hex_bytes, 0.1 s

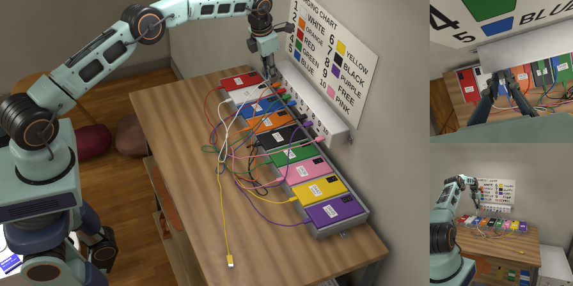R 176 904 1208, 22 97 9, 37 0 -93, 17. Base. Camera 1087, -1 71 70, 100 1 0

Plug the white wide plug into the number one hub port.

800800800800800800C837FC7FF801
